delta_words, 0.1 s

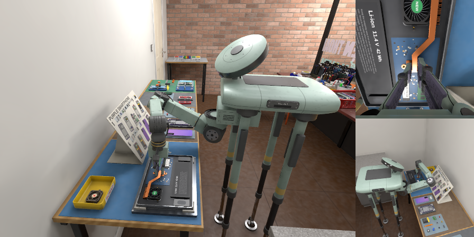R -83 616 689, 0 100 0, -100 0 7, 12. Base. Camera 651, 0 45 89, 100 0 0

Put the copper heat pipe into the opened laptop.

R tipaway 0 open 11
